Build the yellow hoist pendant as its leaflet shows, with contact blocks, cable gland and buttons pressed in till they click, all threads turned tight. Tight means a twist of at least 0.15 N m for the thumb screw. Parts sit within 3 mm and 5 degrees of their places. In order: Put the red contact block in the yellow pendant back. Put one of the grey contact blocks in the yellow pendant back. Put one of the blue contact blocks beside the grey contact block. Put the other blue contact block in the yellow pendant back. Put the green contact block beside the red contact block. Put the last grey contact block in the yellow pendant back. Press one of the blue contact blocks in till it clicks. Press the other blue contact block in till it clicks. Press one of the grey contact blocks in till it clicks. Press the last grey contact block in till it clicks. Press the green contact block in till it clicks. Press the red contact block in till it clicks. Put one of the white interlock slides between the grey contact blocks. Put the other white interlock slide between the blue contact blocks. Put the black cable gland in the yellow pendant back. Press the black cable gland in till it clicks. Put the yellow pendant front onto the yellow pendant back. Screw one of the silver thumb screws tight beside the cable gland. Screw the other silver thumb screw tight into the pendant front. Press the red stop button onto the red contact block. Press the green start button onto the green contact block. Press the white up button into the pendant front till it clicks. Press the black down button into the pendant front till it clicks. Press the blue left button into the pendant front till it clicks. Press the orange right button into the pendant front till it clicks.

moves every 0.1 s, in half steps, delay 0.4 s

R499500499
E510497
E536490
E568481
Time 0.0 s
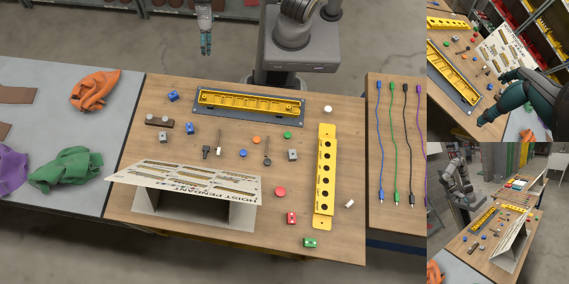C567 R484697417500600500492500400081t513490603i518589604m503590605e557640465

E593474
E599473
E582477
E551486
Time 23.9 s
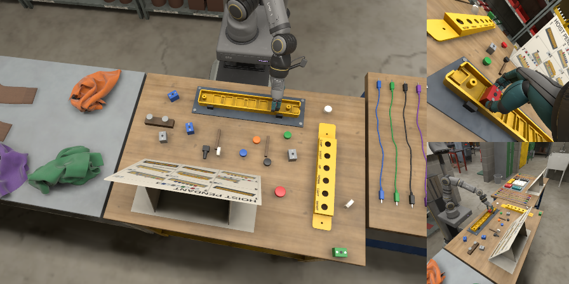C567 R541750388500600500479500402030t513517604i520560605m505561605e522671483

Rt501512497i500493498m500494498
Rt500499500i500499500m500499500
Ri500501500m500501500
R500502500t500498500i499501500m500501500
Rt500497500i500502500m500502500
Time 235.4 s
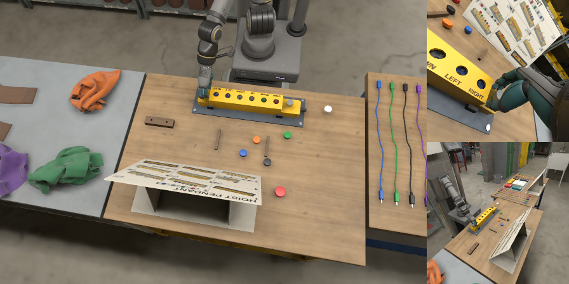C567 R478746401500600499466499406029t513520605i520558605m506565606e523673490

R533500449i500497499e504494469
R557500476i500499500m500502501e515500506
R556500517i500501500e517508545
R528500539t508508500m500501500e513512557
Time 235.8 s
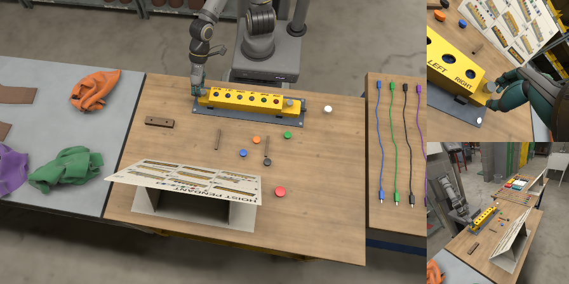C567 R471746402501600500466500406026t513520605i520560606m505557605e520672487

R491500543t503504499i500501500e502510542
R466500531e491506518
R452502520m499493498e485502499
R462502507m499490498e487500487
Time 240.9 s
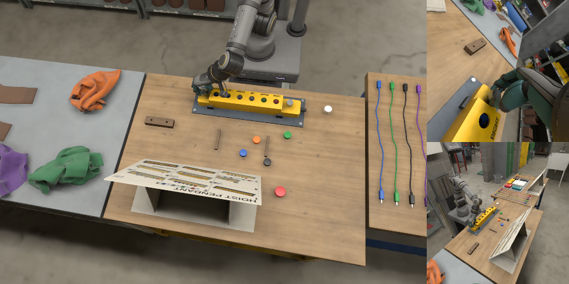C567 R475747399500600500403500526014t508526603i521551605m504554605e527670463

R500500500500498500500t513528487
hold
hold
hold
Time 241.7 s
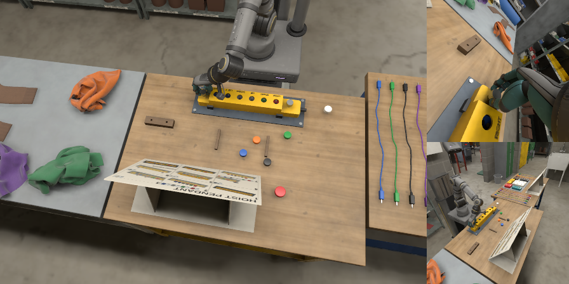C567 R475747399499600500406499534014t509526603i521551605m504554605e526671461

Rt500499500
Rt501498500i500502500m500502500
Rt501498500i500502500m500502500
Rt501494500i500506500m500505500
Rt503488500i500513500m500510500
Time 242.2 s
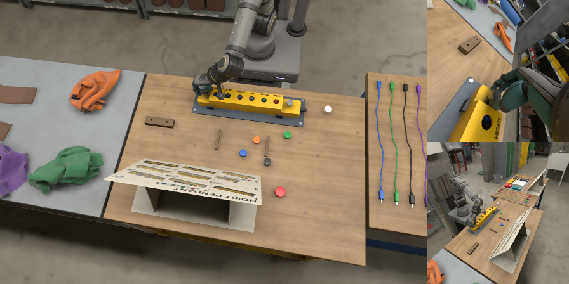C567 R475746399499600500406500534017t508524604i521552605m504556605e526671461

Rt505480500i499517500m501515500
Rt506476500i499514500m501513500
Rt506474500m501507500
Rt505473500
Rt505473499
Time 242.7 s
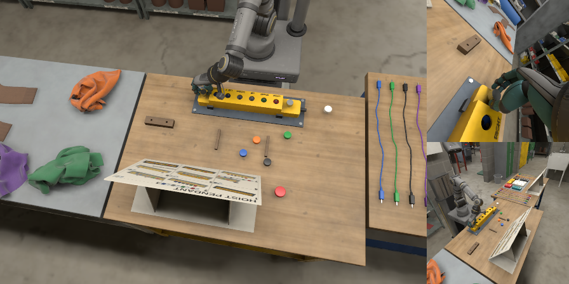C567 R475747399500600500406500535025t509522603i521558605m504561605e526671461

Rt505471498
R508500493t505470497
R511478490500498500500t505468496
R517450482500496500500t505467495
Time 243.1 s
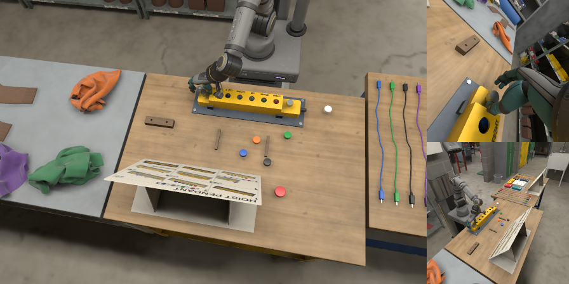C567 R474746400500600500406500535043t512516603i520572605m505573605e526671461

R543438452500480500500t504469494
R562442422500460500500t498499499
R586462397500444500500t496516503
R599478386500436500500t495520504
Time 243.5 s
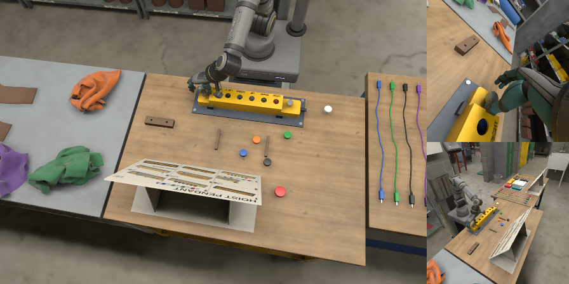C567 R474745400500600500406500535047t515513605i520572605m505573605e526671462

R609490385500434500500
R614494387499432498500
R616498389499430498500
R616498389499428498500
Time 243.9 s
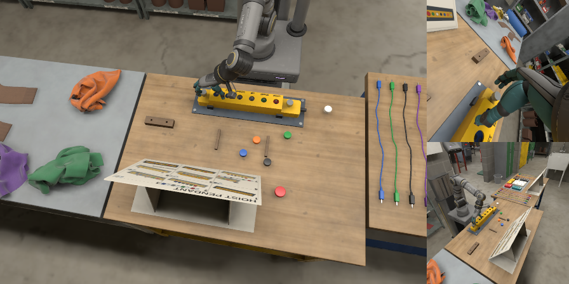C567 R483736389500600500401500516068t516492603i520572605m505573605e528671461

R614500389499428498500t500501500
R613500386497428499500
R607500381497426499500
R602500377497424499500
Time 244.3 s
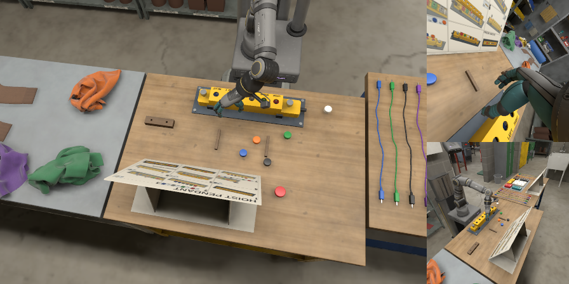C567 R502734370500600500403500477055t513505605i520572605m505573605e528672455

R591502370497424499500
R580504363497424499500
R565516355497426499500
R548532355497430499500
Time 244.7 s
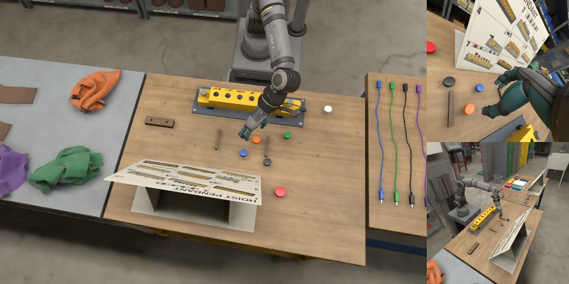C567 R521734351500600501420500439054t513506605i520572605m505573605e528675445

R527562375497444499500
R511588403497458499500
R501592441497474499500
R498580469
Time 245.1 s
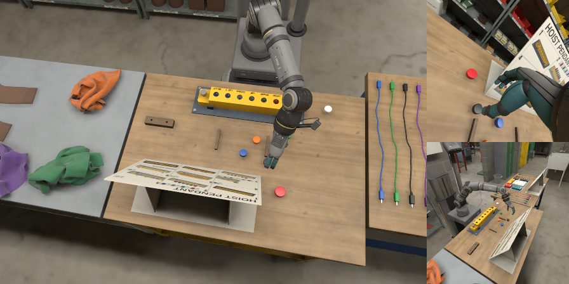C567 R536735328500600501454501411054t513506605i520572605m505573605e528686429

R496550489
hold
R497508499
hold
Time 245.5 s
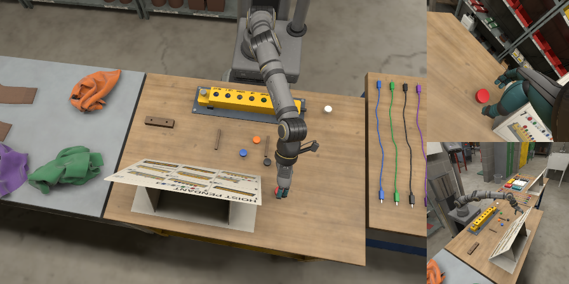C567 R540747310500600501481501402054t513506605i520572605m505573605e529706413

R498500501
hold
hold
hold
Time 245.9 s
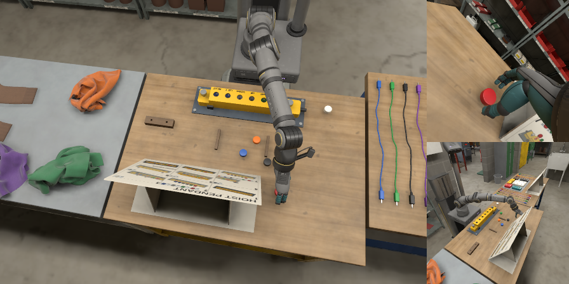C567 R540754309501600500483501402054t513506605i520572605m505573605e528708412

hold
hold
R498498501
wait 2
R498506501t500504500i500495500m500495500
R499514503
R499520503t500504500i500495500m500495500
R499518503501500502500t500504500i500495500m500495500
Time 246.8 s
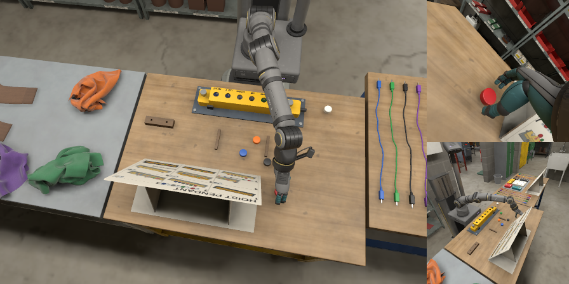C567 R540754309501600500483500402054t513506605i520572605m505573605e528707412

Rt500504500i500495500m500495500
R500504500t500504500i500495500m500495500
Rt500504500i500495500m500495500
Rt500504500i500495500m500495500
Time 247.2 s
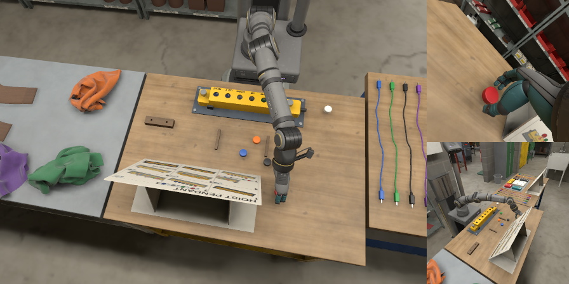C567 R540756309501600500483500402045t513509605i520567605m505568605e528707412

Rt500504500i500495500m500495500
Rt500505500i500495500m500495500
Rt500500499i500501500m500495500
Rt500505499i500498499m500498499
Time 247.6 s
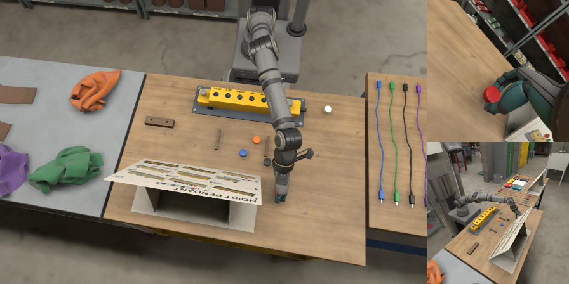C567 R540757309500600501483501402035t513514605i520561605m505562605e528707412

R498500501t501515497i499494498m500495497
Rt502524494i499489497m500491496
Rt502525493i498488497m500489496
Rm500488496
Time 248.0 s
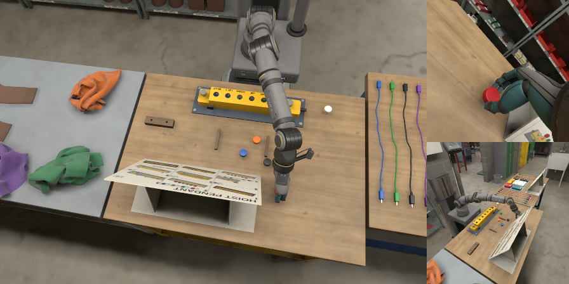C567 R540757309500600501483501402031t513515605i520559605m505557606e528708412

hold
Ri499487497
R499482503
R499452503
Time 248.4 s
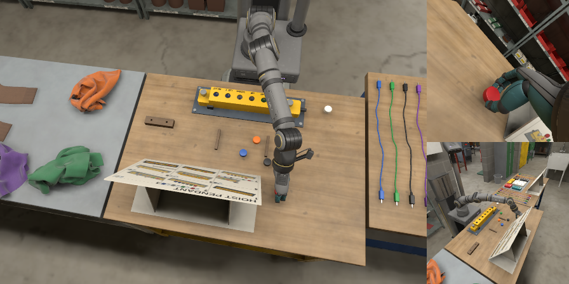C567 R540757309500600501483501402028t513518604i520558605m505557605e528708412

R499414515500502500500
R499384534500506500500e493448530
R500380563499512498500e483412556
R499396597500518500500e481386587
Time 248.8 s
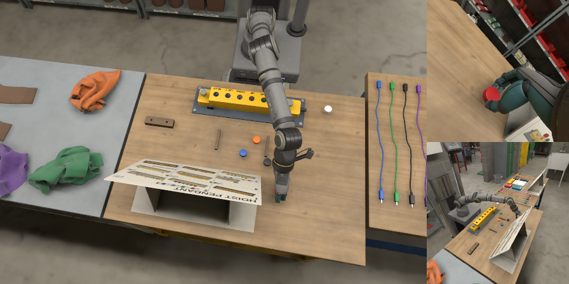C567 R540756309500600501483501402027t513518604i521558605m506557605e528707412

R500428625500524500500e486378615
R501460645502528499500
R498484655502530499500
R496496658504530499500
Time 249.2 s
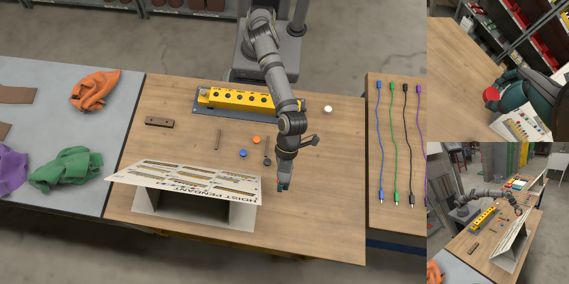C567 R540738315500600500478500402027t513518604i521558605m506557605e527700417

R496500658504530499500
R498500657504530499500
R498502657504530499500
R498506657504530499500
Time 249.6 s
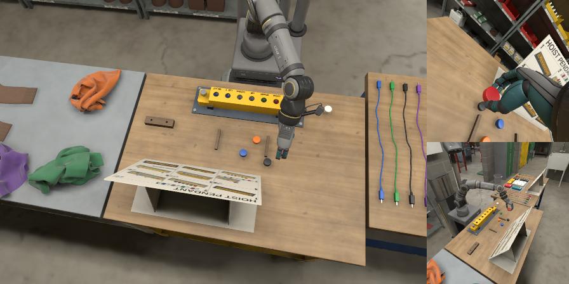C567 R540731339500600499464499407027t513518604i521558605m506557605e526680437

R497516647504530499500
R498530630504526501500
R497542598502520499500
R498548558
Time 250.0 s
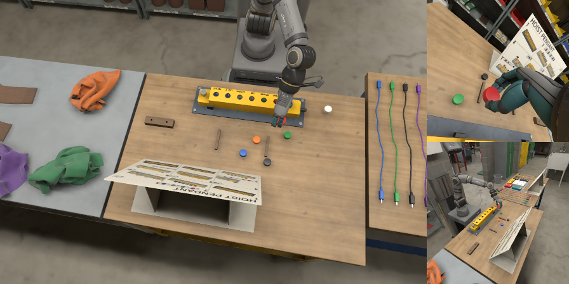C567 R541731366501600500448500414027t513518604i521558605m506557605e532671462

R498542526502506499500
hold
hold
hold
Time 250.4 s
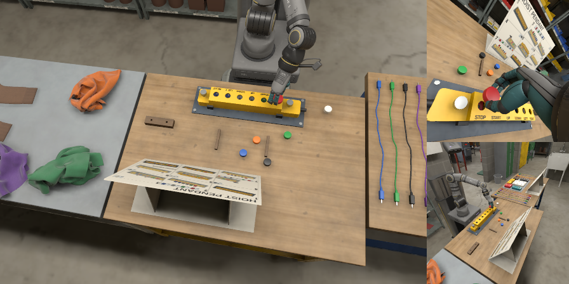C567 R540736386501600500437501422027t513518604i521558605m506557605e538671482

Rt503524493
hold
hold
hold
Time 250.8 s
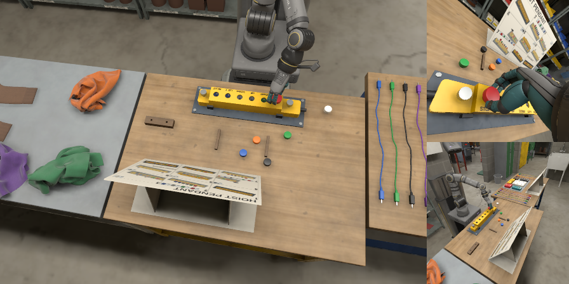C567 R540740388501600501436501424027t513518604i521558605m506557605e538671484

R499500498
R499502496
hold
hold
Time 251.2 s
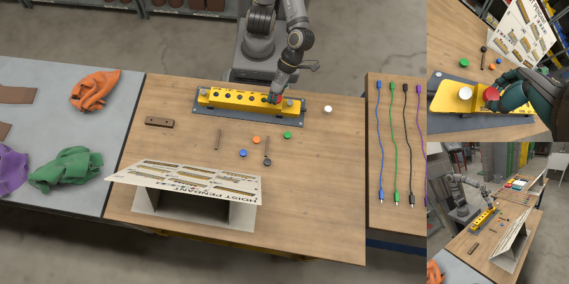C567 R540740388501600501436501424027t513518604i521558605m506557605e538671484

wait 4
R498500501497500499500
R496502501497500497500
R496506501
R496508501
R497512499
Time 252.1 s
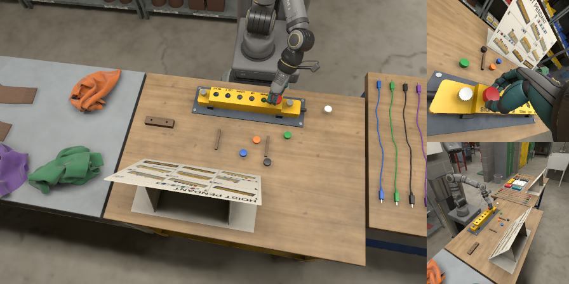C567 R540741388501600501436501424027t513518604i521558605m506557605e538671483

R497514499
R499512498
hold
hold
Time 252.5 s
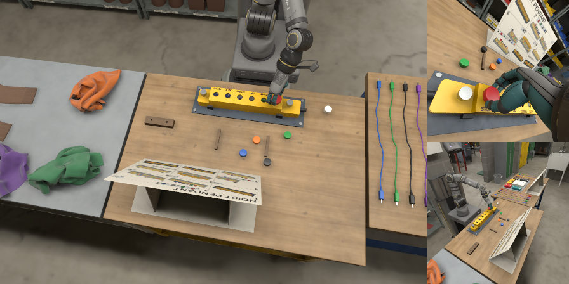C567 R540741388503600499436501424027t513518604i521558605m506557605e538671484

hold
R498506501
R498512501
R498514501
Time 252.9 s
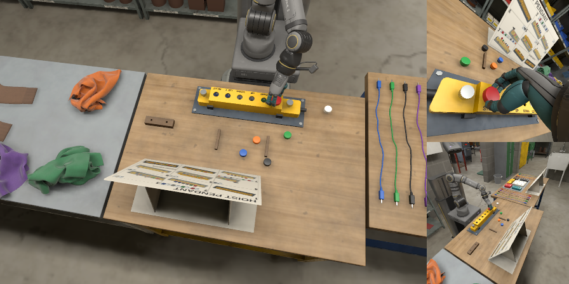C567 R540743388503600499436501424027t514517604i521558605m506557605e538671483

R497514499500500500500
R497506499
R497498499
hold
R497498499
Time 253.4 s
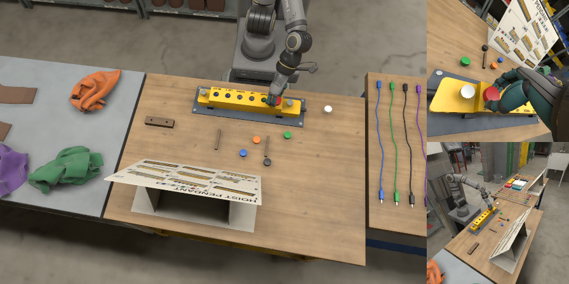C567 R540744388503600499436501424027t514517604i521558605m506557605e539671483

hold
hold
Rt502519495i498490497m499492497
Rt501507499i499497499m500497499
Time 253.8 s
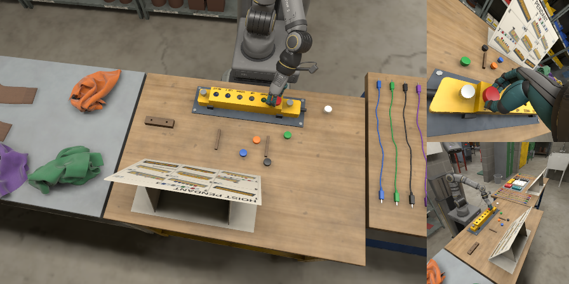C567 R540744388502600499436501424027t514517604i521557605m506557605e539671483

Rt500499500i500501500m500501500
Rt500499500i500501500
Rt500499500i500502500m500502500
Rt500498500i500502500m500503500
Rt500495500i500507500m500507500
Rt499493499i500508500m500509500
Rt499496500i499507500
Rt499499500
R499496498
R502472493
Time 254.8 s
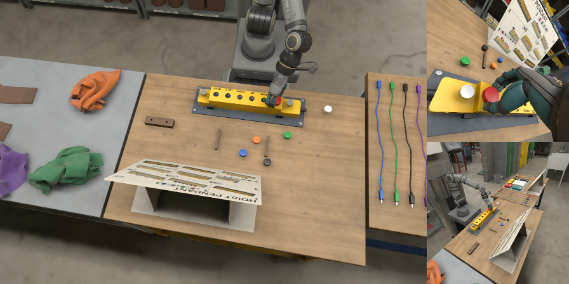C567 R540744388502600499436501424038t514512605i521563605m506562605e539671483

R506448481t500501500
R519442445501500502500
R533456404
R542492376503500503500
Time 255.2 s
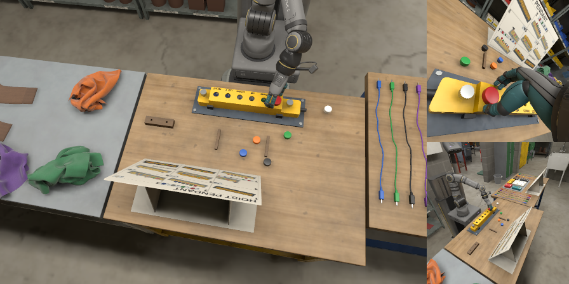C567 R540743388502600499436501424046t513510605i520568605m506568605e539671483

R545528371
R536568395
R526594428498500501500
R514594461
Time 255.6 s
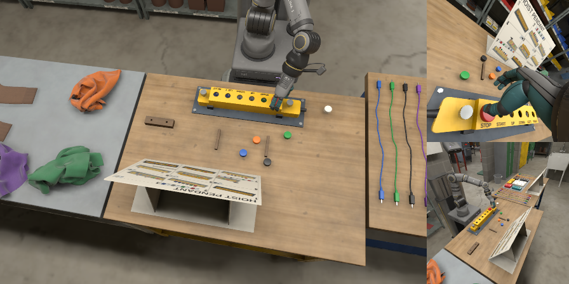C567 R544735378501600500436501423045t513510605i520568605m506568605e537670477

R508578485498498501500
R501548496
R500524500
hold
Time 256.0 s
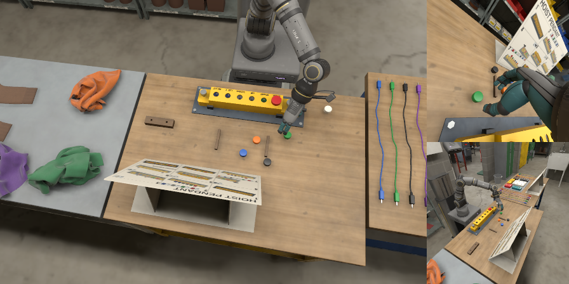C567 R550746361500600501435501424045t513510605i520568605m506568605e531673451

hold
hold
hold
R500508500t500505500i500495500m500495500
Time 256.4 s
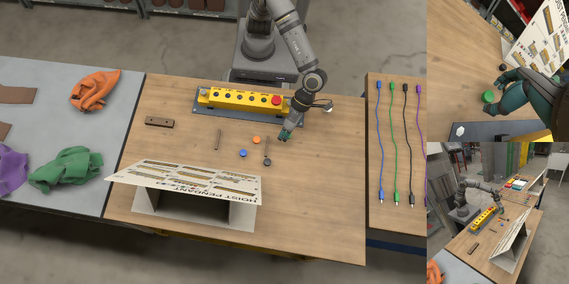C567 R550754360500600500436500423045t513510605i520568605m506568605e530675445

R501516502
R503520501i500495500m500495500
R500518500t500504500i500495500m500495500
Rt500504500i500495500m500495500
Rt500504500i500495500m500495500
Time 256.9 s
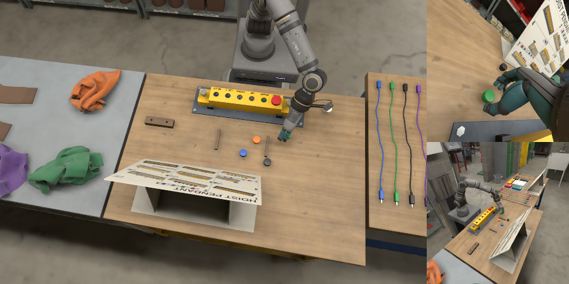C567 R550754360500600500436500423041t513512605i520566605m506566605e530675445

Rt500504500i500495500m500495500
R500500500t499504500i500495500m500495500
Rt499505500i500495500m500495500
Rt500505500i500495500m500495500
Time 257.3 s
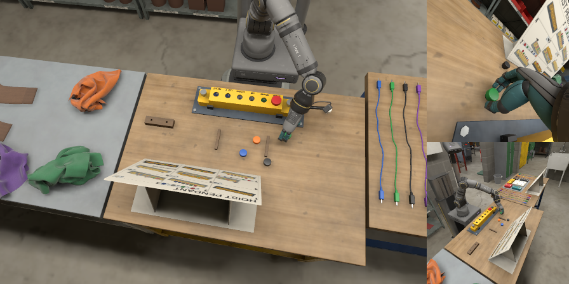C567 R551757360500600500436500423030t513517605i520560605m506560605e530676444

Rt500501500i500498500m500499500
Rt501510497i499496498m500496498
Rt502519494i498492497m499492496
Rt503526491i498489496m499489495
